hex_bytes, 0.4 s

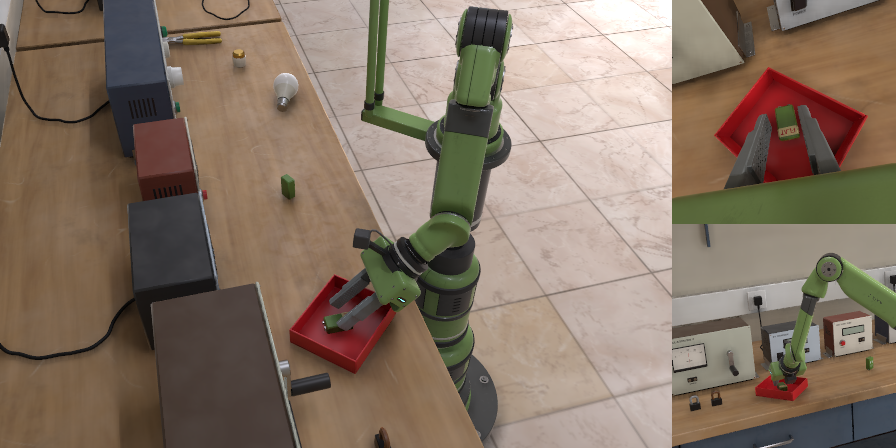R 9 831 688, -71 68 -19, -26 0 97, 36. Camera 1712, 1 68 74, 100 -1 0

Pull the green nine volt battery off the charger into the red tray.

91880B4B580A8077FE3AD
